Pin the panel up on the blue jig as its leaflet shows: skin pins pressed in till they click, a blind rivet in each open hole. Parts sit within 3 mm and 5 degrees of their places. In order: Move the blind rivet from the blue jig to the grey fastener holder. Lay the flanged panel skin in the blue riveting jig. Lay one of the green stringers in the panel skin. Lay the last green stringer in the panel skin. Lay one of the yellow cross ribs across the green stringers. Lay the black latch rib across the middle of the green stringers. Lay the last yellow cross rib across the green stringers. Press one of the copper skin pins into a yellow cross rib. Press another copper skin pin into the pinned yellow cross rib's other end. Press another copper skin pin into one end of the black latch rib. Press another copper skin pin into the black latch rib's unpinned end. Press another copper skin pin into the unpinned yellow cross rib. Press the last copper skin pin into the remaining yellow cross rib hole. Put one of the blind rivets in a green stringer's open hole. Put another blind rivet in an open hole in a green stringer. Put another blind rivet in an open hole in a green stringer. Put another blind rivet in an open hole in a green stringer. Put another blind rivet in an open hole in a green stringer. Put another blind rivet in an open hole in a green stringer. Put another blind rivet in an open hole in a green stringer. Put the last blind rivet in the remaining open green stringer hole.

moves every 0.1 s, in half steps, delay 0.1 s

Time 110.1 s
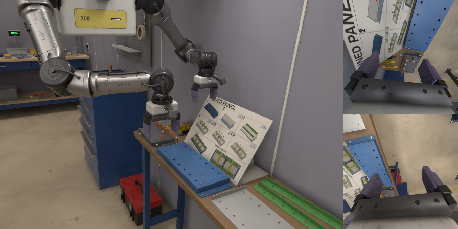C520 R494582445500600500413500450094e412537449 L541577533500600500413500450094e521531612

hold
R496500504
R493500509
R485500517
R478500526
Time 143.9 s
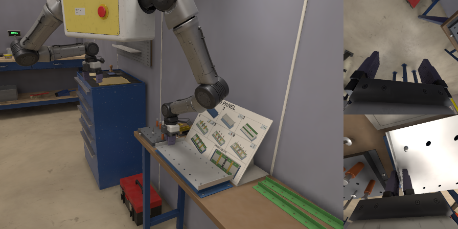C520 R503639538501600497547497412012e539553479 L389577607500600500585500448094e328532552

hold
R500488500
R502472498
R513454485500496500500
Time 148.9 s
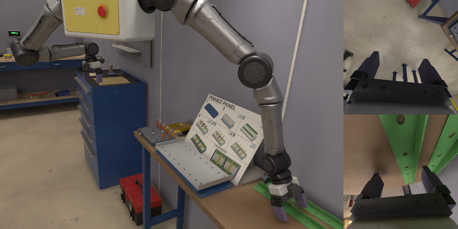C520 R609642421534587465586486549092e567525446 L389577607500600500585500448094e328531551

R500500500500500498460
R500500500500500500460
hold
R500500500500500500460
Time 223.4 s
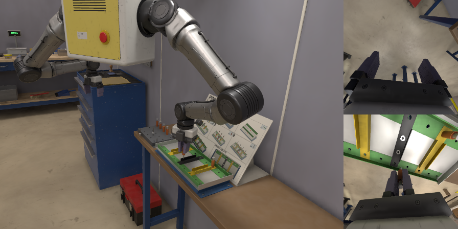C520 R518622485500600500585500448012e550544419 L389597607500600500585500448094e328552551

R528518427
R518518450
R510514471
R505508488
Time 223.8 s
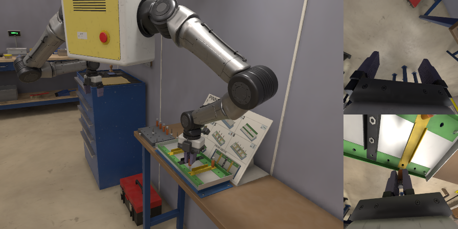C520 R523626471500600500585500448012e555531414 L389597607500600500585500448094e328552551

hold
hold
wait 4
R500504500
R500510500
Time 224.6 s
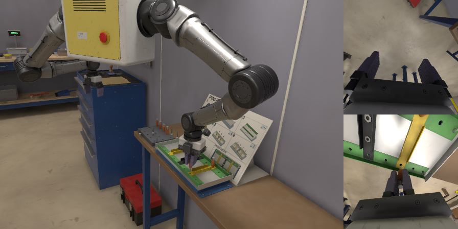C520 R523626470500600500585500448012e555530413 L389597607500600500585500448094e329552551

R500514500
R500514500
R500514500
R500514500
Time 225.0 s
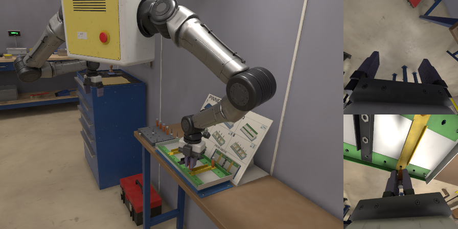C520 R523629470500600500585500448012e554532413 L389597607500600500585500448094e329552551

R500512500
R500508500
hold
hold
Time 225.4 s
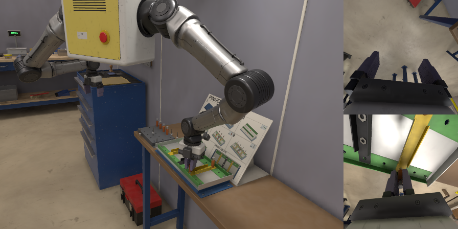C520 R523631470500600500585500448012e553534413 L389597607500600500585500448094e329552551

hold
R500510500
R500518500
R500520500
R500518500
R500520500
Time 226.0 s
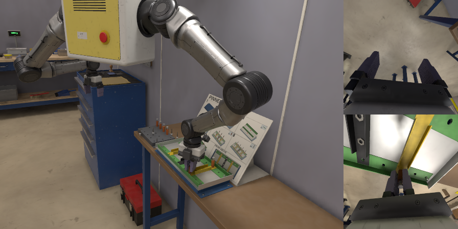C520 R523633470500600500585500448012e552535414 L389597607500600500585500448094e329552551

R500518500
hold
hold
hold
R500510498
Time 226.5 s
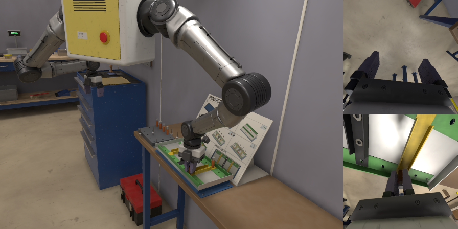C520 R523634470500600500585500448012e551536414 L389597607500600500585500448094e329552551

R500506498
R500502498
R500498498
hold
hold
